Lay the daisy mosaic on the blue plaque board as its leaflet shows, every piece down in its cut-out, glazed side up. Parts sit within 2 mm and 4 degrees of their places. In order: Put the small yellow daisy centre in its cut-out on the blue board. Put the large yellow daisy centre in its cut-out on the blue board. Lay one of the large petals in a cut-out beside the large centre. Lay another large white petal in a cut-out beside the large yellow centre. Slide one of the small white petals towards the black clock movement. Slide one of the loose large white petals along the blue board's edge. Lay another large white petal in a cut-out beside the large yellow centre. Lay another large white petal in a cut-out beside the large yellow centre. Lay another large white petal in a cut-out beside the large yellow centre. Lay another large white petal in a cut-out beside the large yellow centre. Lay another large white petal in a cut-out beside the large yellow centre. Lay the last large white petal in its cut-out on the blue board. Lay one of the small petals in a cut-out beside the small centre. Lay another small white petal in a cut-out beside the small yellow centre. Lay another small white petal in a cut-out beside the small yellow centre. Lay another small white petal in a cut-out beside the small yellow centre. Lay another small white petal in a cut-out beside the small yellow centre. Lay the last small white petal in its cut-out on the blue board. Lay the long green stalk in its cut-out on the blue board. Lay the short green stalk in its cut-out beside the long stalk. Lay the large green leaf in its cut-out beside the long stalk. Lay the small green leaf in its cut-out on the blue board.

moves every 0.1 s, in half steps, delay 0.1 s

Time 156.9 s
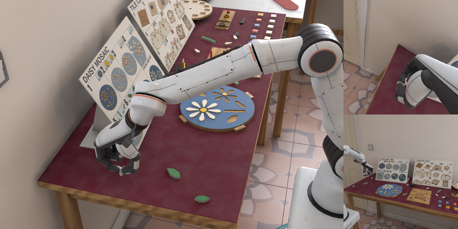C538 R460730487512599494410513542000t524549655i526579657m509562599r486557589l470556580e582633483

R563474578502514501500
R566488581502516501500
R568496582502516501500
R570498583503516499500
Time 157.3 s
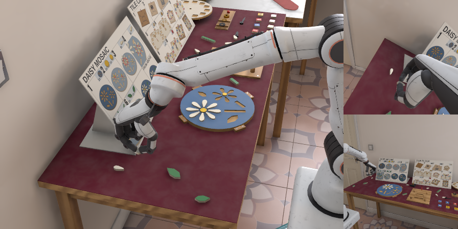C538 R472725503509599494415511552000t524549655i526579657m509562598r486558587l469557579e595628486

R570500583503516499500
R566500581503516499500
R568498582503516499500
R567498583503514499500
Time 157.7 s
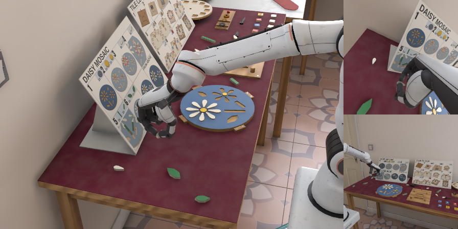C538 R487725521507600493422510562000t524549655i526579657m509562598r486558587l469557578e606626486

R567500583503514499500
R568500582503516499500
R568498582504516501500
R568500582504516501500
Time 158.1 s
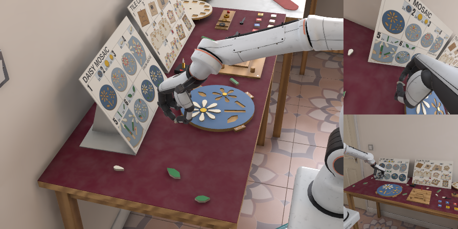C538 R501725539505600493429508570000t524549655i526579657m509562598r486558587l469557578e614625485

R566500581503516499500
R567500583503516499500
R567498583506516499500
R568500582506516499500
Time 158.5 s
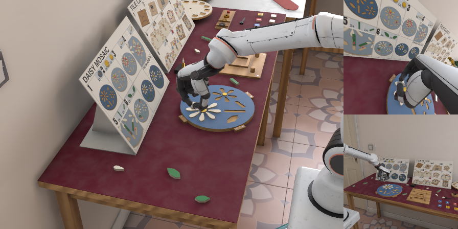C538 R515725557503600494438507578000t524549655i526579657m509562598r486558587l469557578e618625484

R566502581504516501500
R565504580504516501500
R561512577504516498500
R555522568504514498500
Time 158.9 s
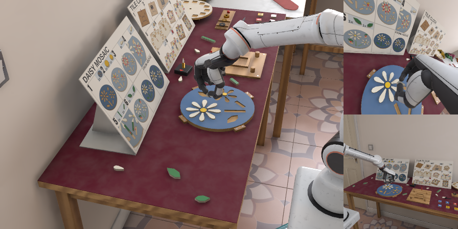C538 R530726576502600495449505586000t524549655i526579657m509562598r486558587l469557578e618625484

R540532551504510498500
R526538532503506499500
R513534516503504499500
R504524505
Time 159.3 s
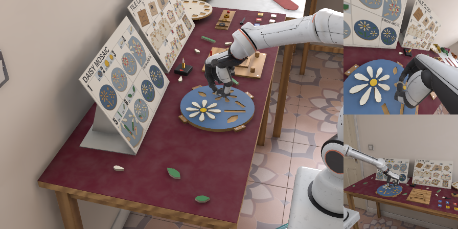C538 R536733584502600495453505588000t524549655i526579657m509562598r486558587l469557578e616625486

R500510500
hold
hold
hold
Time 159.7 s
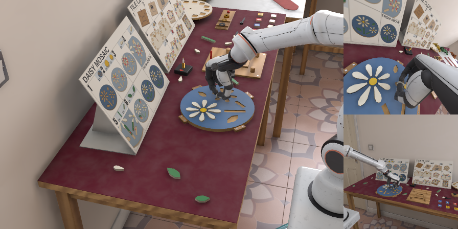C538 R536735584502600496453504588000t524549655i526579657m509562598r486558586l469557578e615625488

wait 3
R498502499
hold
hold
R501498498
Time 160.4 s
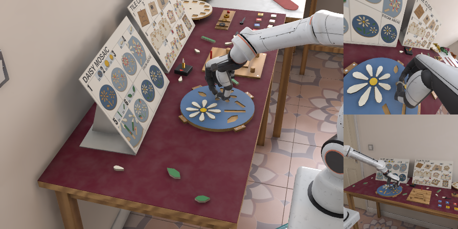C538 R536735584502600497453504588000t524549655i526579657m509562598r486558587l469557578e615625488

hold
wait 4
R502504501496500509500
R502508501493500517500
R503508502496500514500
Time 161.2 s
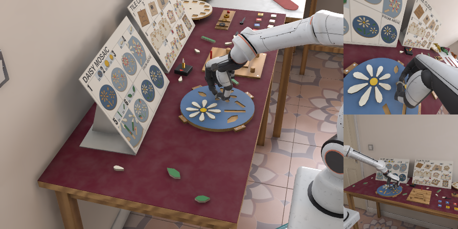C538 R536736584500600495453504588000t524549655i526579657m509562598r486558587l469557578e615625488

R502506501
R500504500
R501504498
R501502498501500498500
